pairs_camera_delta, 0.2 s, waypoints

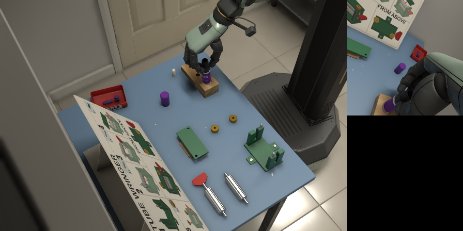R 97 -157 1199, 12 55 83, -96 28 -5, 19, tips 19 34 148, 30 71 149, 8 73 149, -13 52 67. Base. Camera 1036, -4 -56 -83

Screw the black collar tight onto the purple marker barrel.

position x=-3 y=-3 z=+2 rotation rx=+0.7 ry=+9.7 rz=+14.5 grip=-15 thumb thumb_x=+2 thumb_y=+25 thumb_z=-8 index index_x=-2 index_y=-9 index_z=-3 middle middle_x=+0 middle_y=-9 middle_z=-4 ring ring_x=+0 ring_y=+0 ring_z=+0 | base forward=+0 left=+0 turn_left=-0.1
